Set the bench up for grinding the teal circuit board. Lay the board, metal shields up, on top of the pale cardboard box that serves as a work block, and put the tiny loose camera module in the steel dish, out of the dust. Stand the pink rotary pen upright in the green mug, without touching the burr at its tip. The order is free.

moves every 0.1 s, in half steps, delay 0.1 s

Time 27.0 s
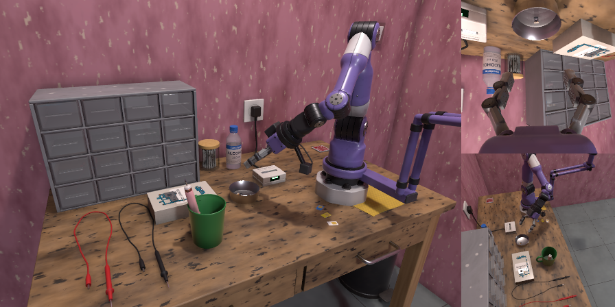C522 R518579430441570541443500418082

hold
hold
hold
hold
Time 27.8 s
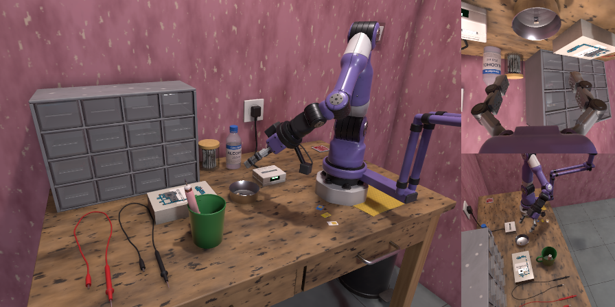C522 R518579430441570541443500418082

done
